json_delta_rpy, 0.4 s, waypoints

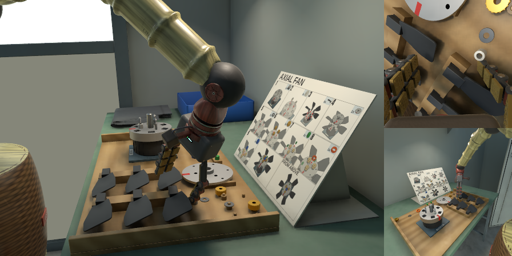R 544 -221 54, -25 44 -86, 42 -76 -50, 93. Base. Camera 416 -909 387, 23 93 -28, 97 -24 -3

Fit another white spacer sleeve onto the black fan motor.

{"arm": {"position": {"x": 16.2, "y": -22.9, "z": 32.7}, "rotation": {"roll": -10.0, "pitch": -5.7, "yaw": -12.3}, "grip": 0.40}}
